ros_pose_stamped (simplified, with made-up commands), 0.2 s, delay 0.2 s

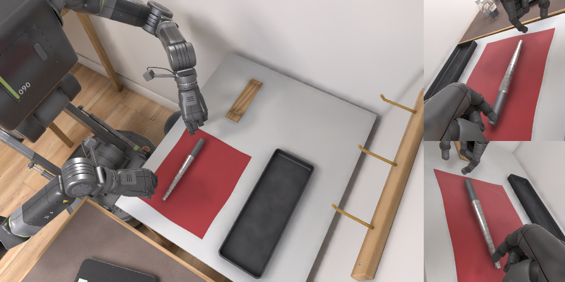R 409 -74 59, 1 2 -100, 75 66 2, 22, tips 15 21 124, 15 73 125, 6 43 74, -10 40 66, -21 39 60. L 423 167 58, 2 -2 -100, -67 74 -3, 22, tips 15 -21 124, 15 -72 125, 6 -43 75, -10 -40 66, -21 -39 60. Base. Camera 741 -219 908, -24 38 -89, 88 48 -3
right_pose: {position: {x: 0.4085, y: -0.0737, z: 0.0589}, orientation: {x: 0.409, y: 0.912, z: 0.011, w: 0.003}}
right_gripper: {position: 0.0216}
right_thumb: {thumb_x: 0.0150, thumb_y: 0.0214, thumb_z: 0.1245}
right_index: {index_x: 0.0151, index_y: 0.0726, index_z: 0.1251}
right_middle: {middle_x: 0.0062, middle_y: 0.0433, middle_z: 0.0740}
right_ring: {ring_x: -0.0097, ring_y: 0.0400, ring_z: 0.0660}
right_little: {little_x: -0.0215, little_y: 0.0389, little_z: 0.0596}
left_pose: {position: {x: 0.4227, y: 0.1671, z: 0.0583}, orientation: {x: -0.359, y: 0.933, z: -0.012, w: 0.005}}
left_gripper: {position: 0.0217}
left_thumb: {thumb_x: 0.0149, thumb_y: -0.0212, thumb_z: 0.1244}
left_index: {index_x: 0.0150, index_y: -0.0724, index_z: 0.1252}
left_middle: {middle_x: 0.0064, middle_y: -0.0433, middle_z: 0.0745}
left_ring: {ring_x: -0.0098, ring_y: -0.0400, ring_z: 0.0659}
left_little: {little_x: -0.0214, little_y: -0.0386, little_z: 0.0595}
base: {forward: 0.0000, left: 0.0000, turn_left: 0.000}

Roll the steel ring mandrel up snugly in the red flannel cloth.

right_pose: {position: {x: 0.4091, y: -0.0736, z: 0.0440}, orientation: {x: 0.405, y: 0.914, z: 0.011, w: 0.008}}
right_gripper: {position: 0.0214}
right_thumb: {thumb_x: 0.0151, thumb_y: 0.0210, thumb_z: 0.1245}
right_index: {index_x: 0.0148, index_y: 0.0726, index_z: 0.1250}
right_middle: {middle_x: 0.0062, middle_y: 0.0438, middle_z: 0.0742}
right_ring: {ring_x: -0.0097, ring_y: 0.0401, ring_z: 0.0661}
right_little: {little_x: -0.0213, little_y: 0.0389, little_z: 0.0596}
left_pose: {position: {x: 0.4204, y: 0.1681, z: 0.0427}, orientation: {x: -0.359, y: 0.933, z: -0.012, w: 0.004}}
left_gripper: {position: 0.0213}
left_thumb: {thumb_x: 0.0148, thumb_y: -0.0205, thumb_z: 0.1243}
left_index: {index_x: 0.0143, index_y: -0.0721, index_z: 0.1252}
left_middle: {middle_x: 0.0063, middle_y: -0.0438, middle_z: 0.0744}
left_ring: {ring_x: -0.0099, ring_y: -0.0397, ring_z: 0.0660}
left_little: {little_x: -0.0212, little_y: -0.0386, little_z: 0.0596}
